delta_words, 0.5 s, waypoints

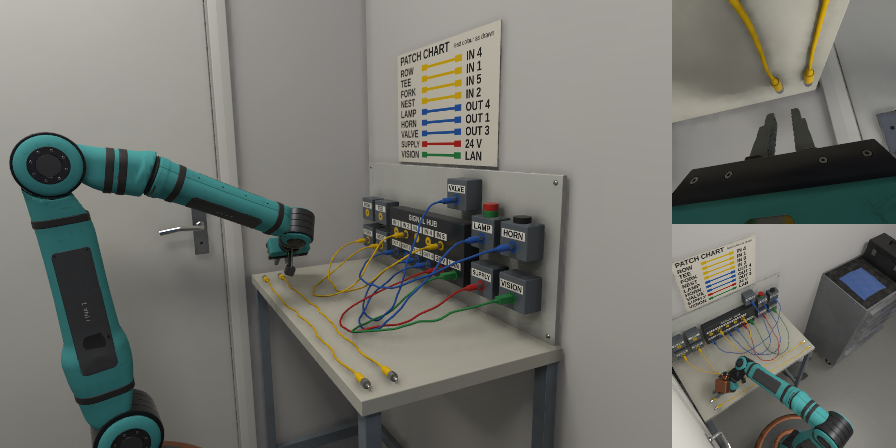R -172 341 1327, -30 57 76, -93 0 -37, 22. Camera 406, -1 18 98, 100 3 0

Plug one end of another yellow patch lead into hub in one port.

R left 2 down 50 away 16 tipnear 1 ccw 3
